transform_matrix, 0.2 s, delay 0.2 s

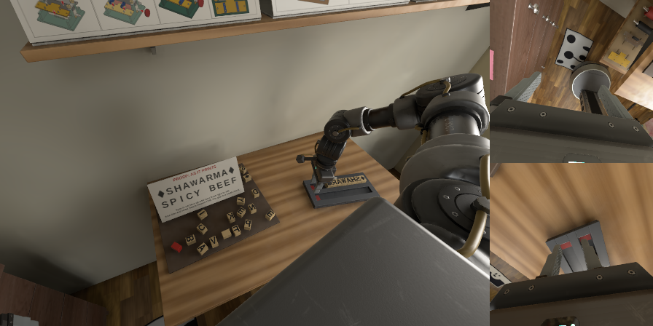R 363 -559 76, 0 0 -100, 82 -57 0, 38. L 399 345 204, 0 0 -100, 0 -100 0, 110. Base. Head -35 47. Camera 115 -46 742, 56 -39 -73, -57 -82 0
right matrix: 0.567 0.823 0.004 0.363 0.823 -0.567 0.001 -0.559 0.003 0.003 -1.000 0.076; gripper: 0.038
left matrix: 1.000 0.000 0.000 0.399 0.000 -1.000 0.000 0.345 0.000 0.000 -1.000 0.204; gripper: 0.110
base: 0.000 0.000 0.000
head: -0.609 0.823

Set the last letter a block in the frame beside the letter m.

right matrix: 0.725 0.689 0.001 0.377 0.689 -0.725 -0.001 -0.437 0.000 0.001 -1.000 0.075
